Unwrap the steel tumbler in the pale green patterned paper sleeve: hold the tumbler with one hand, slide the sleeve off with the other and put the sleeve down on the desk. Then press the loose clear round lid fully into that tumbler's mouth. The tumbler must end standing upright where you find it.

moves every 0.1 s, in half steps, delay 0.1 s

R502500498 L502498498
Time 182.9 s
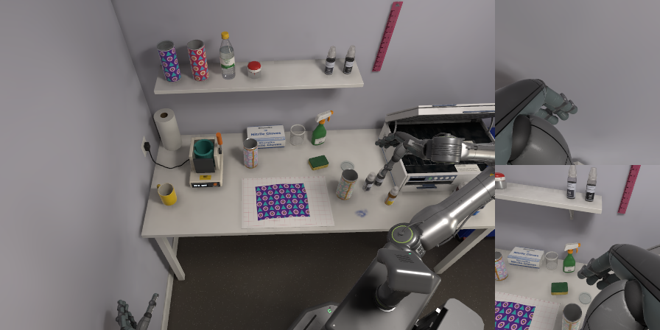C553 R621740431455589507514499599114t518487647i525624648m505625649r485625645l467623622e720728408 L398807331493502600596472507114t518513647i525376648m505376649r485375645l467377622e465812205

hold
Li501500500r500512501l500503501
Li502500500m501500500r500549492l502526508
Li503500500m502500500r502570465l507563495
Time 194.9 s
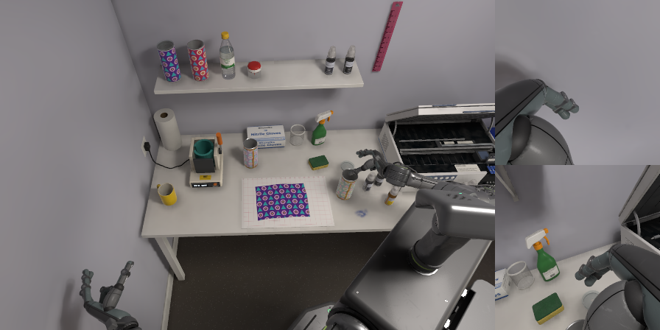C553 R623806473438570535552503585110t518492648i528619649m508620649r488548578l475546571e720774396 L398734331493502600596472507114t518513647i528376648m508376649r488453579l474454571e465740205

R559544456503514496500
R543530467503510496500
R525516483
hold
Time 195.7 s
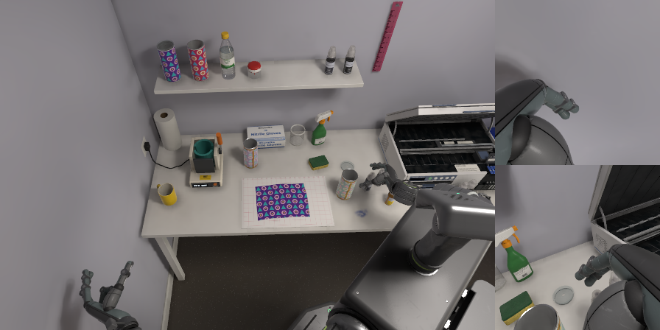C553 R635815465444571543561500579110t518492648i528619649m508620649r488548578l475546571e723779376 L398734331493502600596472507114t518513647i528376648m508376649r488453579l474454571e465740205

hold
hold
R500500500
R498500500
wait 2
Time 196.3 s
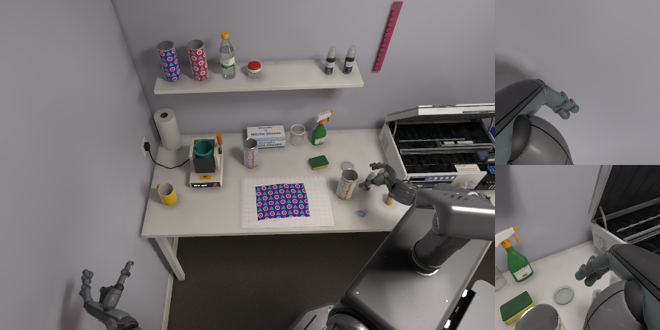C553 R635815465444571543561500579110t518492648i528619649m508620649r488548578l475546571e722780376 L398734331493502600596472507114t518513647i528376648m508376649r488453579l474454571e465740205

hold
R482526512t500503500i500498500m500498500
R461552523t500506500i500495500m500494500
R447570531
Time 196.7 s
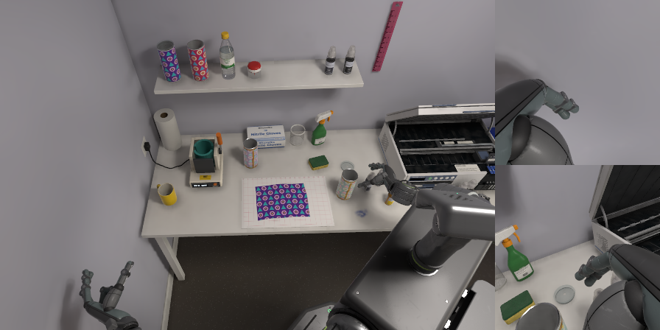C553 R633817465444571543561500579107t518493648i528618649m508619649r488548578l475546571e721781376 L398734330493502600596472507114t518513647i528376648m508376649r488453579l474454571e465740205

R445572533t500505500i500496500m500494500
R452564528t500505500i500496500m500494500
R459554523t500505500i500496500m500494500
R470540516t500505500i500496500m500495500
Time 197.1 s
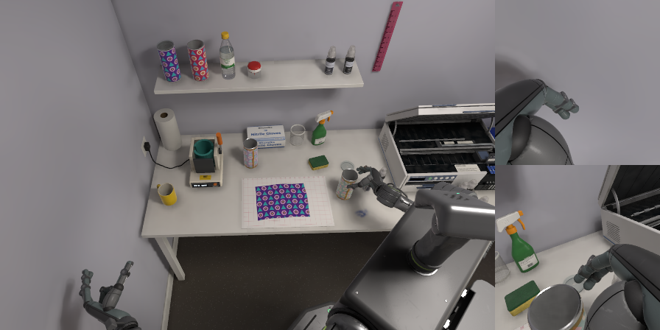C553 R624829471444571543561500579093t518500648i528612649m507610649r488548578l475546571e706796373 L397734331493502600596472507114t518513647i528376648m508376649r488453579l474454571e465740205

R478530511t500505500i500496500m500495500
R489518507t500505500i500496500m500495500
Rt500505500i500496500m500495500
Rt500505500i500496500m500495500
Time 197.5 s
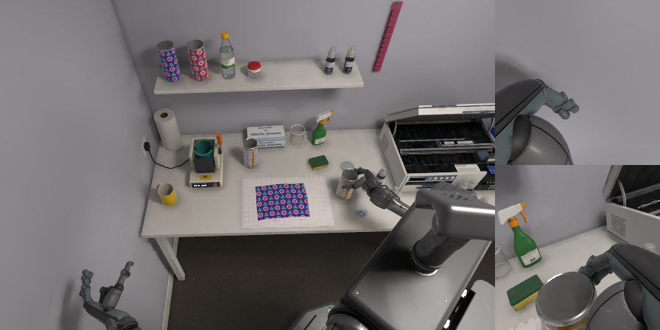C553 R620835473444571543561500579082t518506648i528607649m507604649r488548578l475546571e698801372 L398734331493502600596472507114t518513647i528376648m508376649r488453579l474454571e465740205

Rt500505500i500496500m500495500
Rt500505500i500495500m500495500
Rt500499500i500495500m500501500
Rt500499500i500495500m500501500
Rt500501500i501500500m500499500
Rt500514500i500495500m500493500r500500499l500500499
Rt501527497i499489499m500487498r500500496l500500497
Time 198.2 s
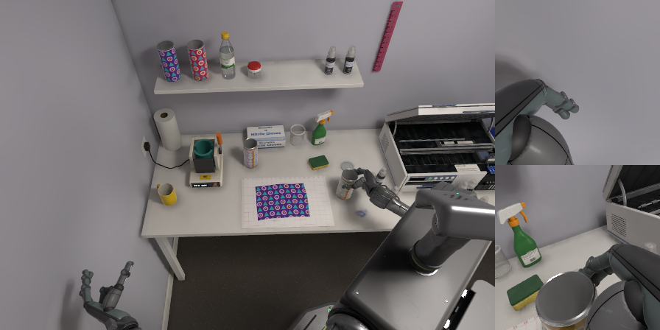C553 R620835473444571543561500579074t518509648i528600649m507601649r488548578l475546571e698801372 L398734330493502600596472507114t518513647i528376648m508376649r488453579l474454571e465740205

R502488498t502535494i498482498m500483496l501500497 L509504505500502498500t500497501i500505501m500503500
R499472496m500483496r500500496l501501497 L520514517499506494500t500495501m500505500
R487446492499498504500t503534494i499481498m500481496r500500497l501501497 L534530535496512485500m500505500
R471424488497496508500r500500497 L549548553495516477500t500495501i500503500r500500499
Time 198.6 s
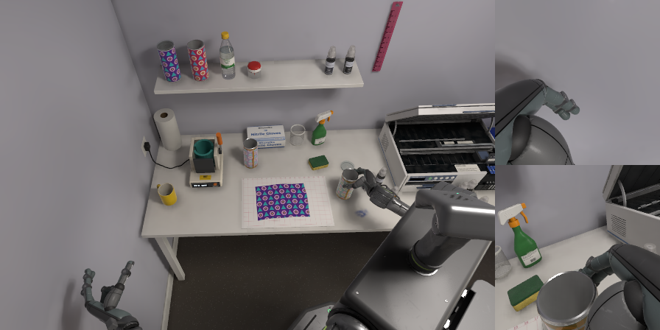C553 R619833473444571543561500579069t517513648i528600649m507600649r488548575l475547568e698801372 L399735332495502600595471506114t518510648i528380649m508378649r488453579l474454571e465741205

R448418483492492517500r500501497l500500497 L562562567494522471500t500483503i500509501m500509500r500499497l501499498
R422434479488490527500r500501497l500500497 L570570576492524467500t500499500i500500499m500501500r500499500l501500500
R402456477483486534500 L574572581493528465500t500503499i500497499r500500501
R390470475483484538500r500501497l500501497 L577574583493528465500
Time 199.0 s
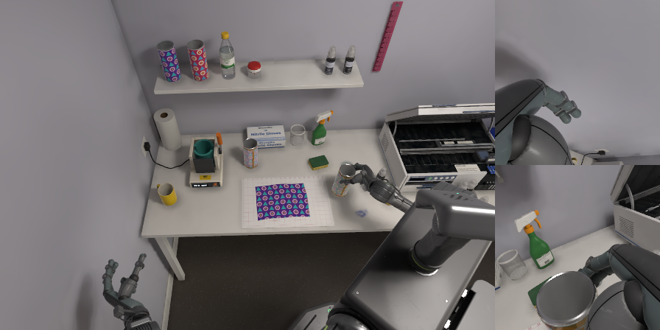C553 R611821470437567539558508581069t517513648i529599649m508600649r488548571l475547564e698800378 L408746342506505600590456497095t518498650i528387650m508385649r488452577l475453570e465755214

R386476474482482540500 L576576581491528464500i500498500
R386478474482482540500 L576576581490528466500
R386480474480482540500t504535493r499501498l500501499 L576574581490528466500
R386480474480482540500 L576576581492528467500
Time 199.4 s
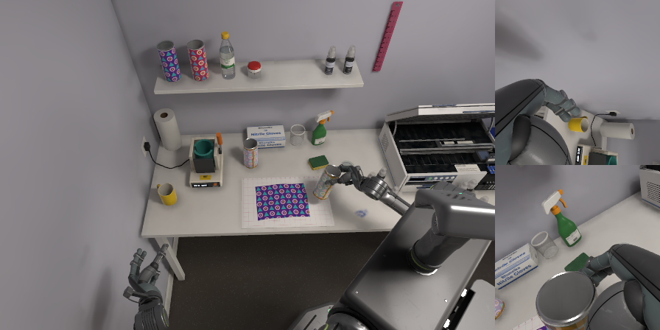C553 R591816465420555526546528584069t517513648i529599649m508600649r489549568l474548561e688805380 L421759357523506597577438486108t518507648i528381649m508382649r488452579l475454571e467772230

R386482476480482542500 L576576581493526465500
R384480476480484542500r500502499l500501500 L573576583491526464500
R384482476480484542500 L573576583490526466500
R384482474482482542500 L575576583490528466500
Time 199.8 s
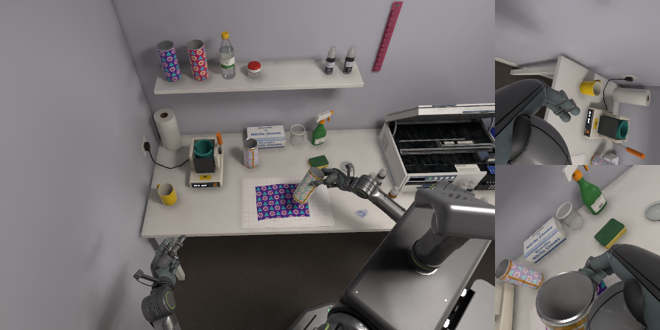C553 R570812460408537512529547583069t517513648i529599649m508600649r488550567l474549561e675810381 L434773371539503592559422477108t518507648i528381649m508382649r488452579l475454571e472786249

R384482474482482540500 L576578581492528467500
R384482474482482540500 L576578581491528464500
R382482474480484540500t505535494i498481498 L575578583491526464500
R382482474480484542500 L573578583490526466500
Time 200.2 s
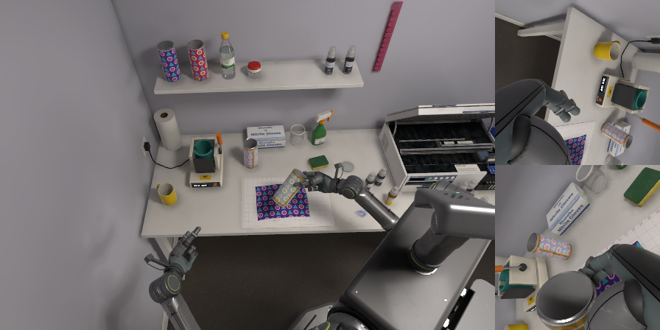C553 R549808455401515499508560579069t517513648i529599649m508600649r488552566l474550561e661815380 L447786385554497584537411473108t518507648i528381649m508382649r488452579l475454571e479795268

R380482474480484542500 L575578583492526467500
R380484474480484540500 L575580583492526467500
R384484474483484538500 L574578579492526467500
R390484475483486536500 L571572574492524469500
